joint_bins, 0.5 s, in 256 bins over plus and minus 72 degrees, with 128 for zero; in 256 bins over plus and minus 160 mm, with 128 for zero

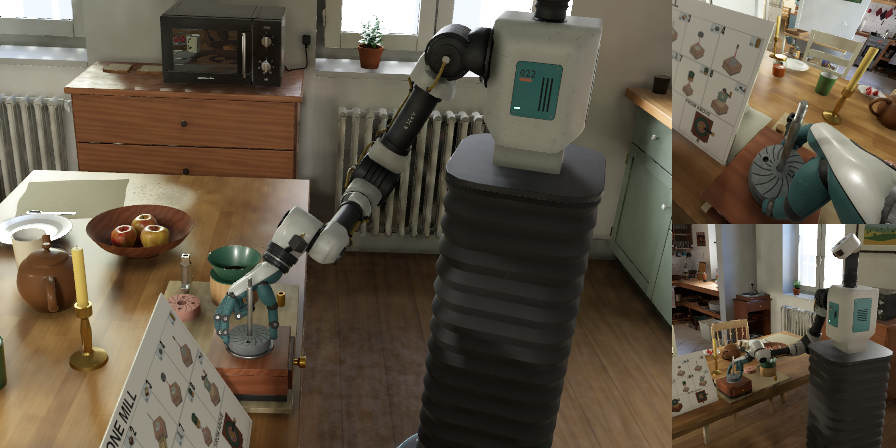R joints -4 26 92 -1 -52 78, 462 -432 112, 37 22 -91, 52 -86 1, 72, tips 15 4 124, 23 92 125, 6 91 125, -10 43 56, -22 42 50. Torso joints 458. Base. Camera 1574 88 902, -87 -28 -41, -33 94 4

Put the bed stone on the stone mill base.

128 128 127 128 128 128 213 126 88 135 129 150 129 128 149 130 128 128 128 128 128 128 128 128 128 128
